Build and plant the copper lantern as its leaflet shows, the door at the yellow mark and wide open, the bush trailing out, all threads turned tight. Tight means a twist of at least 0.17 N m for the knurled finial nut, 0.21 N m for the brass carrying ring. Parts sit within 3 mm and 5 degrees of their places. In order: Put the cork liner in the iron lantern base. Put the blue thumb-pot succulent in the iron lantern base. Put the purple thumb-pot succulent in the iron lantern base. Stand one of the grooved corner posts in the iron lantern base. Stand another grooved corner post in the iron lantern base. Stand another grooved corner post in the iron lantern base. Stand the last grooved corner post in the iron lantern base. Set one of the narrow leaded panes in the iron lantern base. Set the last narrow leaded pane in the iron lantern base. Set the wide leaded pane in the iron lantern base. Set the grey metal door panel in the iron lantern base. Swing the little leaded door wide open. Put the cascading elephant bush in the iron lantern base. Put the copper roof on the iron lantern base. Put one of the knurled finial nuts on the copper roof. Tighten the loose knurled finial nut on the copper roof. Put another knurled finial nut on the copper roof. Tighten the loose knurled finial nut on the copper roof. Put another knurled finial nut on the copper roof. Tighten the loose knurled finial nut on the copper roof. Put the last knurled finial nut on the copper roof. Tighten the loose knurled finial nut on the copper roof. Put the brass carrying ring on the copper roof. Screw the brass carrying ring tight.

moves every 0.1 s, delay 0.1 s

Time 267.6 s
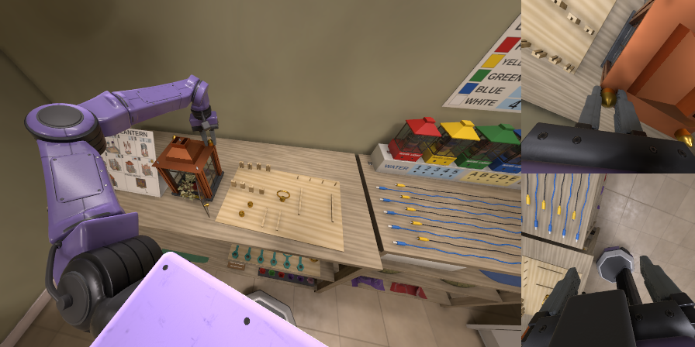C550 R652577271500600500533500406094e588509218 L446621392500600500402500482023e406553319 E526550

L500500500500475500510
L500499500500451500507
L500498500500433500500
L500497500500429500500
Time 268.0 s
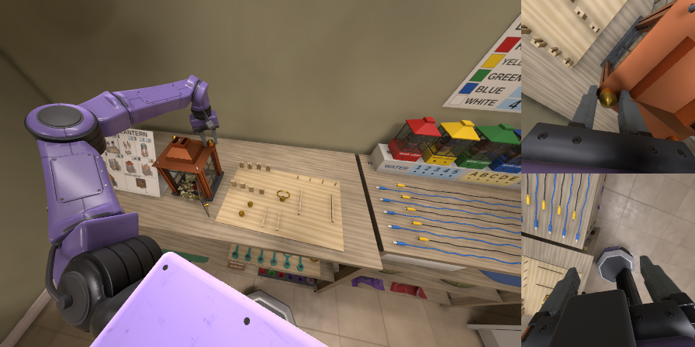C550 R652577271500600500533500406094e588509218 L446621391500600500409500458030e406553319 E526550

L500496500501428500500
L500495500501428500500
L500495500500428500500
L500496500500428499500
